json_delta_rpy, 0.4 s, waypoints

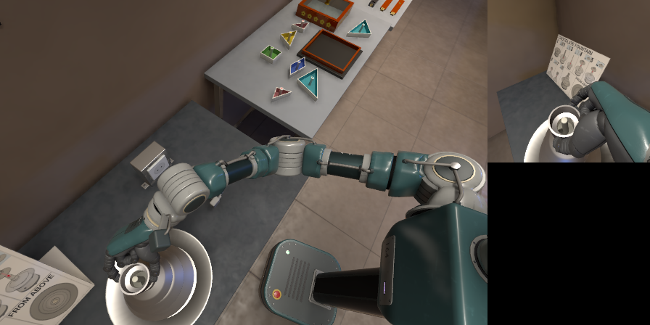R 586 212 364, -23 58 -78, 93 37 0, 36, tips 16 11 124, 15 80 125, 6 45 63, -10 43 56, -22 42 51. Base. Camera 418 161 898, 9 -46 -88, -93 -35 8

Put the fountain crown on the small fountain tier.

{"arm": {"position": {"x": 1.1, "y": -2.5, "z": -1.6}, "rotation": {"roll": -0.2, "pitch": 0.2, "yaw": 0.0}, "grip": 0.43, "thumb": {"thumb_x": -0.5, "thumb_y": -5.8, "thumb_z": 0.0}, "index": {"index_x": 0.0, "index_y": 6.8, "index_z": 0.0}, "middle": {"middle_x": 0.0, "middle_y": -0.5, "middle_z": 2.0}, "ring": {"ring_x": -0.1, "ring_y": -0.9, "ring_z": 1.9}, "little": {"little_x": 0.2, "little_y": -1.0, "little_z": 1.5}}, "base": {"forward": 0.1, "left": 0.0, "turn_left": 0.0}}
